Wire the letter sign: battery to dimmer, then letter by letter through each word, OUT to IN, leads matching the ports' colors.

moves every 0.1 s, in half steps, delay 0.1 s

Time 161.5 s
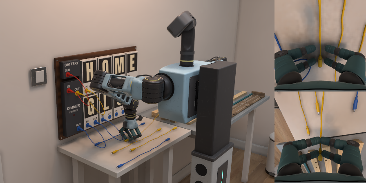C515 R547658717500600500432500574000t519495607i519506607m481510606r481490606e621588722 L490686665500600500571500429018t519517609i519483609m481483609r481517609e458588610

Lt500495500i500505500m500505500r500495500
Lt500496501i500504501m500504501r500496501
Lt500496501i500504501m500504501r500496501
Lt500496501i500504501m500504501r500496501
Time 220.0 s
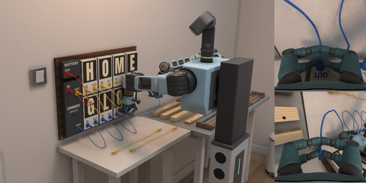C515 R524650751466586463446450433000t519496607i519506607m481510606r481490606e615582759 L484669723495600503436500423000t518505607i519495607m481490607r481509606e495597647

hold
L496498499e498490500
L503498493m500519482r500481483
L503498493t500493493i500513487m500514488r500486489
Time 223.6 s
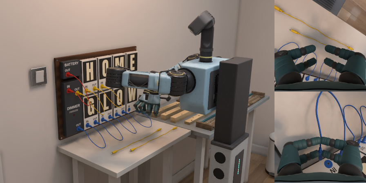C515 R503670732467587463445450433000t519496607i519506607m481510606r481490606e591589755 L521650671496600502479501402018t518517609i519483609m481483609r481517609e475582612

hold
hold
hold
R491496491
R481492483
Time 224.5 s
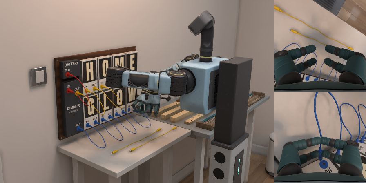C515 R498669730467587463445450433000t519496607i519506607m481510606r481490606e586590753 L521650671496600502479501402018t518517609i519483609m481483609r481517609e475583612

R483496505
R485498508
R488498512
R488498512500502502500
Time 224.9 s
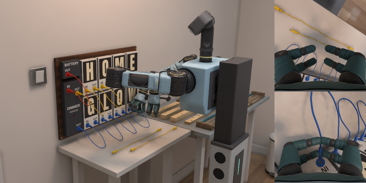C515 R495668731467587463445450433000t519496607i519506607m481510606r481490606e584591752 L521650671496600502479501402018t518517609i519483609m481483609r481517609e475583612

R488498512
R486498512503502504500
R484498515505502503500
R482498517503504504500
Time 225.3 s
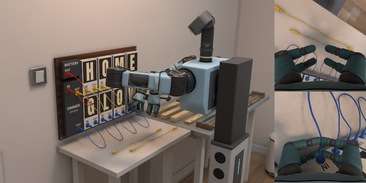C515 R493668733465587464445450433000t519496607i519506607m481510606r481490606e583592751 L521650671496600502479501402018t518517609i519483609m481483609r481517609e475583612

R484498515
hold
hold
hold
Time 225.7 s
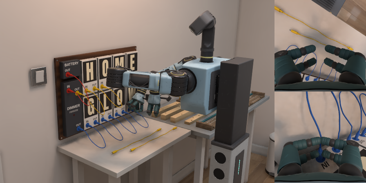C515 R492668733464586465445450434000t519496607i519506607m481510606r481490606e582593750 L521650670496600502479501402018t518517609i519483609m481483609r481517609e475583612

R498498502 L486506488500490500500
R504498497t500512489i500481481m500481483r500519483e505490503 L472510474500480498500
R505498495t500507493i500487488m500486489r500514489e500486502 L453516457500470498500
Rt500498499i500498497m500496497r500504498e498492500 L443518444500462498500
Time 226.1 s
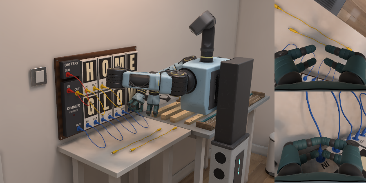C515 R492669733463586465445450434000t519496607i519506607m481510606r481490606e583591751 L518651668496600502486501401018t518517609i519483609m481483609r481517609e474583606

R506492499t500486502i500517502m500512502r500487503 L439520435500458498500
R510484502t500480502i500520502m500515502r500485502 L435522431500454498500
R519470507t500479502i500521502m500516502r500484502 L432524430500454498500
R529458506500502498500t500497501i500503501m500501501r500499501 L430522430500452500500
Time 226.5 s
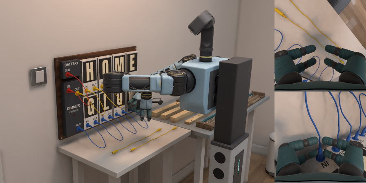C515 R493667734464586465444450434022t519481609i519519608m481520608r481480609e585589752 L507655658498600501511501401018t518517609i519483609m481483609r481517609e474585588

R537460492501514494500t500505500i500495500r500505500 L430522430500452500500
R541472475500526490500m500493500 L428522430498452500500
R539482466500536486500t500504500 L428524430498454498500
R541486461500540484500 L426524430498454498500
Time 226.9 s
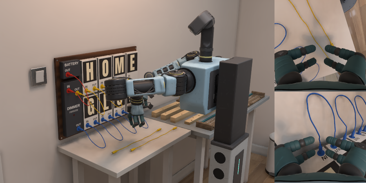C515 R499661732464588469436452439020t519482609i519518609m481519609r481482609e590582754 L494659645499600501539501408018t518517609i519483609m481483609r481517609e479587570

R541486461499542482500 L427526432500454500500
R540486459499542482500e503458495 L429528436500454500500
R540486459499542482500e503468495 L437540445500456500500
R541488461500544484500e504478497 L447554460500460500500
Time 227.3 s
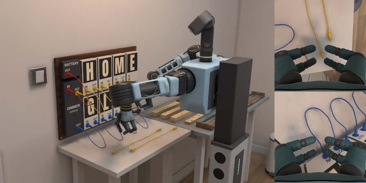C515 R505659725466591478419460458018t519483609i519517609m481517609r481483609e591574754 L482664634500600500563500422018t518517609i519483609m481483609r481517609e486589559

R539490464500544484500 L460568478498466500500
R537494464500544484500e495484495 L472572492498472500500
R534500460499542482500e489492494 L486552498
R532506459497542482500 Le492500511
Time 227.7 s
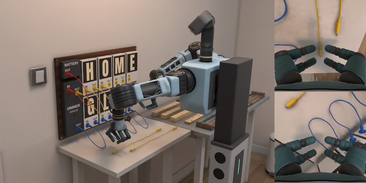C515 R512658719470595487407468480018t519483609i519517609m481517609r481483609e591570753 L475676630501600499577499436018t518517609i519483609m481483609r481517609e485591561

R530512457500544484500 L502506500502498502500
R527516455500544484500
R525518456500544484500
R526518458500542484500 L502498500500500500500
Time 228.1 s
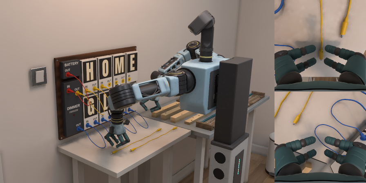C515 R517660712477597493403478505018t519483609i519517609m481517609r481483609e585569750 L474678630500600500578500438018t518517609i519483609m481483609r481517609e485590561

R526520458500542484500
R528520457500542484500
R528522457500544484500 L502498502
R528524457500544484500
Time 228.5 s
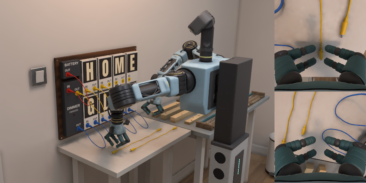C515 R521664705486599498406487530018t519483609i519517609m481517609r481483609e579569747 L474678630500600500578500438018t518517609i519483609m481483609r481517609e485590561

R526534460500542484500e460514474
R525546464500540484500e457522472
R523558468498536486500
R520562473498532488500
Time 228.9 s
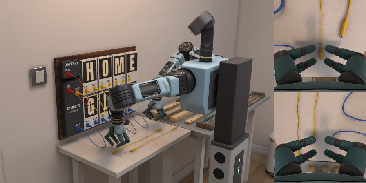C515 R525670698496600500415496553018t519483609i519517609m481517609r481483609e572573742 L474678630500600500578500437018t518517609i519483609m481483609r481517609e485590561

R515546481499520492500
hold
hold
hold
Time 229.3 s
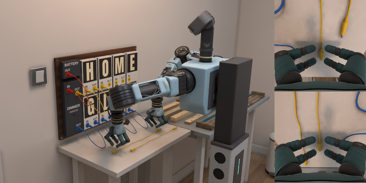C515 R527677695500600500422500562018t519483609i519517609m481517609r481483609e569577740 L474678630500600500578500437018t518517609i519483609m481483609r481517609e485590561

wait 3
R503500504 L502498502
hold
L504498501
L504498501
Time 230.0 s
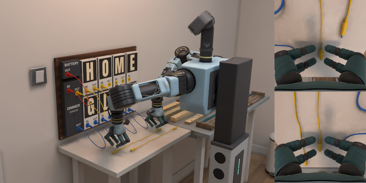C515 R527677695500600500422500562018t519483609i519517609m481517609r481483609e569577741 L474678630500600500578500437018t518517609i519483609m481483609r481517609e485590562

hold
hold
R504508499500502500500 L504506497
R506518497 L508516497500502500500
R504524497 L508524497
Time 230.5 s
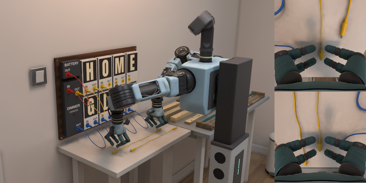C515 R528678695500600500422500563018t519483609i519517609m481517609r481483609e569578740 L474678630500600500578500437018t518517609i519483609m481483609r481517609e484591562

R504526499 L506526497
R502528500 L502528500
R504530499 L502528500
R502528500e498532500 L502528500
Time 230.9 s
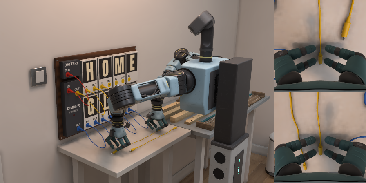C515 R528683695500600500422501563018t519483609i519517609m481517609r481483609e568581740 L475683630501600500578500437018t518517609i519483609m481483609r481517609e484592563

R502524500e503534506 L502522500500500502500
R502514502 L504514499
R502510502t500504501i500496501m500496501r500504501 Lt500495501i500504501m500504501r500496501
R502510502t500504501r500504501 Lt500496501i500504501r500496501
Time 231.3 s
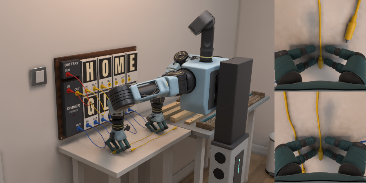C515 R528686695500600500422500563017t519484608i519517608m481517608r481483608e568585740 L475686630500600500577500437017t518516608i519483608m481483608r481516608e483592564

Rt500504501i500496501m500496501r500504501 Lt500496501i500504501m500504501r500496501
Rt500504501i500496501m500496501r500504501 Lt500496501i500504501m500504501r500496501
Rt500504501i500496501m500496501r500504501 Lt500496501i500504501m500504501r500496501
Rt500504501i500496501m500501501r500499501 Lt500496501i500504501m500499501r500501501
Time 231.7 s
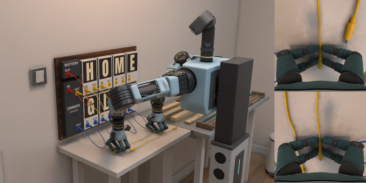C515 R528686695500600500422500563006t519489608i519512608m481512608r481488608e568585741 L475686630500600500577500437007t518511608i519488608m481487608r481512608e483592564

Rt500504501i500496501 Lt500496501i500504501
Rt500504501i500496501 Lt500496501i500504501
Rt500504501i500496501 Lt500496501i500504501
Rt500504501i500496501 Lt500496501i500504501
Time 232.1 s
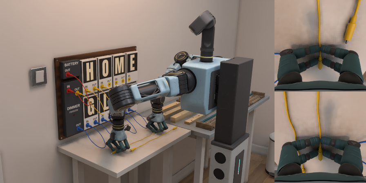C515 R528686695500600500422500563000t519494608i519508608m481513608r481487608e569585741 L475686630500600500577500437000t518506608i519492608m481487608r481512608e483592564

Rt500500501i500498501 Lt500501501i500500501
Rt500505496i500491494m500491495r500509495 Lt501495496i500509493m500509494r500491494
Rt500510491i500483485m500483487r500517487 Lt501490491i500517485m500518486r500483486
Rt500514486i500479477m500478479r500522479 Lt501486487i500521478m500522479r500478479
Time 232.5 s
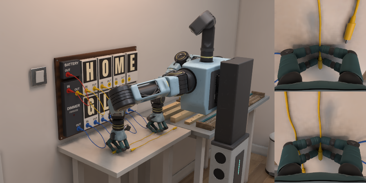C515 R528686695500600499422500563000t519495608i519507608m481511607r481489607e569585741 L475686630500600501577501437000t518505607i519493608m481488607r481511607e483593564

R502506502i500480479m500480481r500520481 Lt500487488m500520481r500480481
R502496502502500500500t500513488 L502496498i500520480m500519482r500481482
R502482502 L502482500
R502460502 L502460500
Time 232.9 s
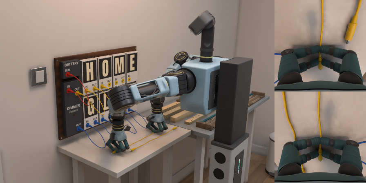C515 R528686695500600500422500563000t519496606i519506607m481510606r481490606e569585741 L475686630500600500578500437000t519504607i519494607m481490606r481510606e483592564

R504444499i500481480 L504442499
R506454497 L504452499
R504474499
L502492500
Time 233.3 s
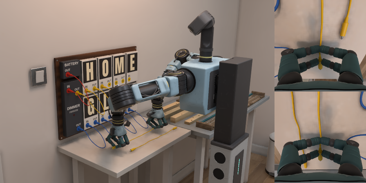C515 R528678695500600500422500563000t519496606i519506607m481510606r481490606e570580742 L475678630500600500578500437000t519504607i519494607m481490606r481510606e485591561

hold
hold
hold
R506486501499492504500 L513484508500510500500
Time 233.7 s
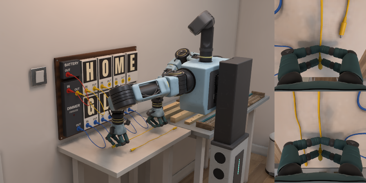C515 R528678695500600500422500563000t519496606i519506607m481510606r481490606e570580742 L475678630500600500577500437000t519504607i519494607m481490606r481510606e485591561

R510470500499482506500 L523470515500518500500
R514452500500472510500 L534452525500530500500
R516442500500464514500e528456514 L541442530500536500500
R516434500499460516500 L546434533498542500500
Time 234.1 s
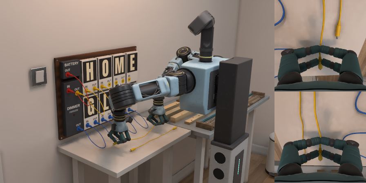C515 R529672695496600500416497554000t519496606i519506607m481510606r481490606e574575744 L479672633500600500569500428000t519504607i519494607m481490606r481510606e485590561

R518430499499458516500 L548430535498544502500
R516428501499456516500 L548430537498544502500
R515428504499456516500 L545428542500544500500
R510430511500456516500t500512489 L540430546500546500500
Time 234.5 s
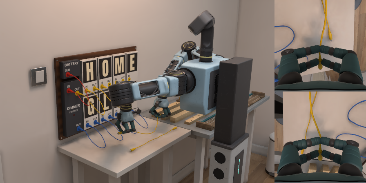C515 R531660695486599497406488531000t519496606i519506607m481510606r481490606e583567749 L486660639499600500548500412000t519504607i519494607m481490606r481510606e482587565

R506430513500456516500 L536430551500546500500
R501430518499454516500 L533430556500546500500
R499432520499454516500e565480516 L531430558500546500500e478460564
R497432523499456516500 L529430558500546500500
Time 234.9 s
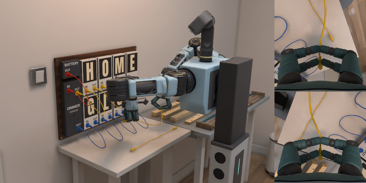C515 R532648697478597491403478505000t519496606i519506607m481510606r481490606e595563752 L492648648499600500523501403000t519504607i519494607m481490606r481510606e478583575

R499434522499456516500 L527430557500546500500
R497434523499456516500 L525430557500546500500
R497434523500454516500 L525430559500546500500
R495432523500454516500 L525430559500546500500
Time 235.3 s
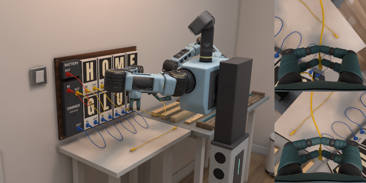C515 R531636701471594483407468479000t519496606i519506607m481510606r481490606e606563755 L496636658498600500495500400000t519504607i519494607m481490606r481510606e475576586

R495432523499454516500 L525432559500546502500
R496434525499456516500 L523432559500546502500
R494438527499456518500 L519434560500544502500e504466564
R483446533500460516500 L504442562500542500500e508468562
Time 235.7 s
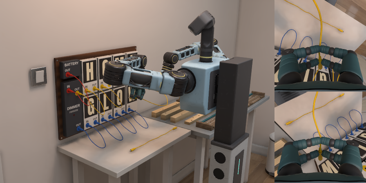C515 R530624705468591475420460456000t519496606i519506607m481510606r481490606e614565757 L500624669498600500467500405000t519504607i519494607m481490606r481510606e475571598

R470454539500464514500 L486454567502536500500
R451468552500470512500e480508501 L459470575502530500500
R435482561500474510500e466508501 L436484581502524500500
R422492569499480508500e451508499 L418496584500522502500
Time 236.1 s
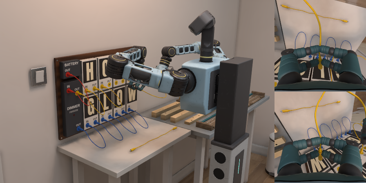C515 R524617713467588467434453441000t519496606i519506607m481510606r481490606e613567757 L497617681498600501448500414000t519504607i519494607m481490606r481510606e476568609

R418498571501482508500 L412502583500518502500
R423500567501486506500 L415504576502516502500
R434500557501488506500 L425504566502512502500
R457500537 L452504542503508504500
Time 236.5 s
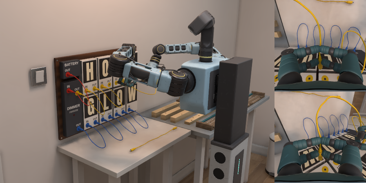C515 R510617725467587463443451434000t519496606i519506607m481510606r481490606e603569756 L482617695499600501439500421000t519504607i519494607m481490606r481510606e478570620

R480500517501496504500 L475502520
L492500503
hold
hold
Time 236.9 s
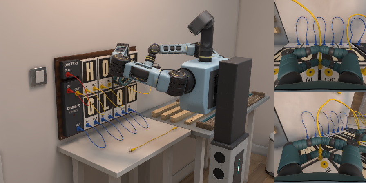C515 R506617729467586462446450433000t519496606i519506607m481510606r481490606e601570756 L477617700498600501437500423000t519504607i519494607m481490606r481510606e479570622

hold
hold
hold
R499498496 L501500496
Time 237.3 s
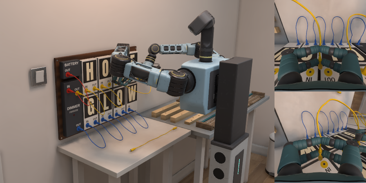C515 R505617729467586462446450433000t519496606i519506607m481510606r481490606e601570756 L477617700498600502437500422000t519504607i519494607m481490606r481510606e479570622

hold
L499500496
hold
R502500498
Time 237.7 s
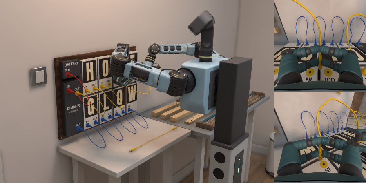C515 R505617728467586462446450433000t519496606i519506607m481510606r481490606e600570756 L477617699497600502437500422000t519504607i519494607m481490606r481510606e479570622

hold
hold
L492502489500502500500
L483506482
L473508480500504498500
